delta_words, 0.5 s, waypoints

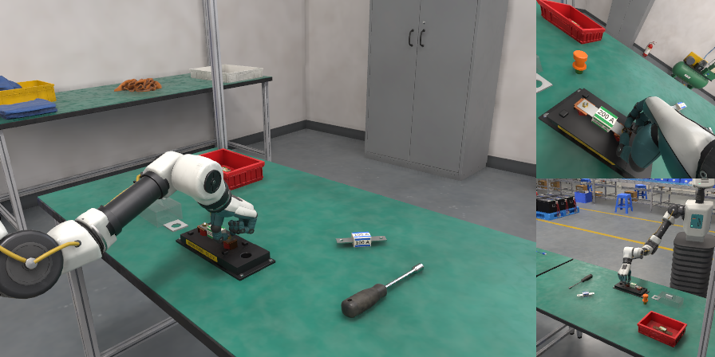R -103 472 890, -12 98 12, 67 -1 75, 3, tips 18 34 106, 19 60 107, 7 43 70, -10 41 62, -22 40 56. Base. Camera 513, -1 35 94, 100 4 0

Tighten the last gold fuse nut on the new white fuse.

R right 2 down 1 away 2 tipaway 6 ccw 46 tipright 6 close 3t500500500i500496500m499501503r500499504l501499504 B500500500
